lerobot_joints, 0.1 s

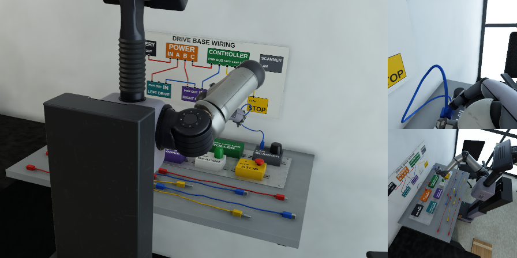R joints 117 21 42 93 57 76 8, 637 -158 163, 77 1 -63, 2 -100 0, 3, tips 13 29 104, 13 51 105, 5 38 53, -8 36 47. Torso joints 772. Base. Camera -852 -461 735, 88 28 -38, 33 -94 5
{"j1.pos": 116.7, "j2.pos": 20.9, "j3.pos": 41.6, "j4.pos": 93.1, "j5.pos": 56.6, "j6.pos": 76.5, "j7.pos": 7.5, "grip.pos": 3, "thumb_x.pos": 13.0, "thumb_y.pos": 28.8, "thumb_z.pos": 104.0, "index_x.pos": 13.1, "index_y.pos": 50.5, "index_z.pos": 104.7, "middle_x.pos": 5.4, "middle_y.pos": 37.7, "middle_z.pos": 52.8, "ring_x.pos": -8.4, "ring_y.pos": 35.9, "ring_z.pos": 47.0, "t1.pos": 771.5, "forward.pos": 0.0, "left.pos": 0.0, "turn_left.pos": 0.0}

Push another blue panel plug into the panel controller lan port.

{"j1.pos": 106.1, "j2.pos": 15.5, "j3.pos": 39.9, "j4.pos": 80.9, "j5.pos": 52.4, "j6.pos": 72.5, "j7.pos": 11.5, "grip.pos": 0, "thumb_x.pos": 15.7, "thumb_y.pos": 51.9, "thumb_z.pos": 93.8, "index_x.pos": 17.0, "index_y.pos": 29.1, "index_z.pos": 94.5, "middle_x.pos": 5.4, "middle_y.pos": 37.7, "middle_z.pos": 52.7, "ring_x.pos": -8.4, "ring_y.pos": 35.5, "ring_z.pos": 47.3, "t1.pos": 771.6, "forward.pos": 0.0, "left.pos": 0.0, "turn_left.pos": 0.0}
